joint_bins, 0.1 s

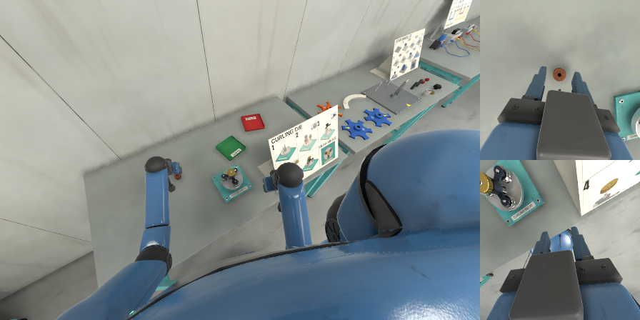R joints 12 -18 145 0 -109 0, 340 -270 159, 29 -6 -96, -20 -98 0, 44. L joints -12 19 83 0 -75 0, 636 100 66, 43 -9 -90, -20 -98 0, 52. Torso joints 765. Base. Camera 96 -28 820, 52 -22 -82, -39 -92 0

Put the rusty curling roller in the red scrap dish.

128 128 128 128 128 128 119 128 127 124 128 133 128 131 128 128 128 128
